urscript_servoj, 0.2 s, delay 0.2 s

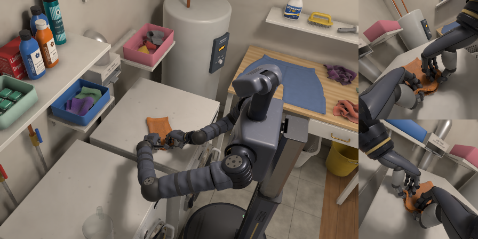R joints 11 25 -56 124 -28 -95 86, 432 -105 869, 32 6 -95, 84 -48 25, 8, tips 16 39 122, 21 60 124, 4 63 124, -13 60 122, -27 61 110. L joints 68 23 -98 82 113 -27 -38, 490 -80 869, -13 -30 -95, -26 93 -26, 8, tips 17 -37 123, 21 -59 124, 4 -62 125, -13 -59 122, -28 -59 110. Torso joints 743. Base. Camera 105 989 2224, 18 -68 -71, -95 -31 6
servoj([0.1970, 0.4336, -0.9814, 2.1716, -0.4890, -1.6560, 1.4985]) # right
rq_move(235) # right
set_thumb([0.016, 0.039, 0.122]) # right
set_index([0.021, 0.060, 0.124]) # right
set_middle([0.004, 0.063, 0.124]) # right
set_ring([-0.013, 0.060, 0.122]) # right
set_little([-0.027, 0.061, 0.110]) # right
servoj([1.1912, 0.3947, -1.7063, 1.4392, 1.9718, -0.4756, -0.6579]) # left
rq_move(234) # left
set_thumb([0.017, -0.037, 0.123]) # left
set_index([0.021, -0.059, 0.124]) # left
set_middle([0.004, -0.062, 0.125]) # left
set_ring([-0.013, -0.059, 0.122]) # left
set_little([-0.028, -0.059, 0.110]) # left
set_torso([0.743])
set_base([0.000, 0.000, 0.0000])

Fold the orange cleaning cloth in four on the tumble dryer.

servoj([0.2527, 0.4340, -0.8581, 2.2766, -0.3004, -1.7644, 1.3846]) # right
rq_move(247) # right
set_thumb([0.016, 0.040, 0.122]) # right
set_index([0.021, 0.058, 0.124]) # right
set_middle([0.004, 0.061, 0.124]) # right
set_ring([-0.013, 0.057, 0.121]) # right
set_little([-0.027, 0.059, 0.110]) # right
servoj([1.2835, 0.3862, -1.7192, 1.4766, 1.9881, -0.4776, -0.5786]) # left
rq_move(255) # left
set_thumb([0.015, -0.041, 0.121]) # left
set_index([0.021, -0.057, 0.124]) # left
set_middle([0.004, -0.059, 0.125]) # left
set_ring([-0.013, -0.057, 0.121]) # left
set_base([0.000, 0.000, 0.0002])
